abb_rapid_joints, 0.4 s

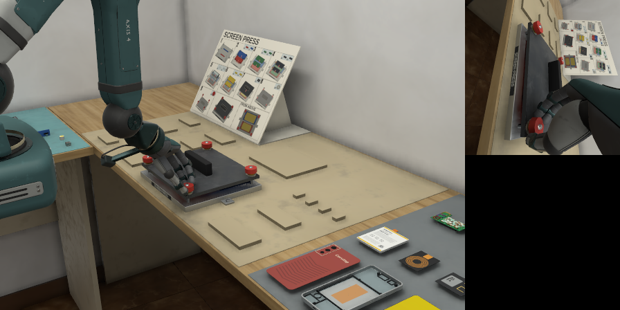R joints -17 41 142 -49 -40, 457 111 56, 35 -30 -89, 67 74 2, 24, tips 15 26 125, 24 65 126, 6 66 125. Torso joints 689. Base. Camera -45 -924 568, 48 80 -36, 85 -53 -3
MoveAbsJ [-17.0,41.0,142.1,-48.9,-40.0], vmax, fine, tool0;
g_MoveTo 23.8;
Set_thumb [14.7,26.4,124.5];
Set_index [23.9,64.7,125.8];
Set_middle [6.2,65.8,125.2];
Set_torso [688.7];
Set_base [0.0,0.0,0.0];

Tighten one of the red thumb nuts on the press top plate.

MoveAbsJ [-14.7,38.7,139.1,-37.4,-16.5], vmax, fine, tool0;
g_MoveTo 4.5;
Set_thumb [17.6,55.6,113.7];
Set_index [21.7,49.6,121.2];
Set_middle [5.7,53.4,120.0];
Set_base [-0.1,0.0,0.0];
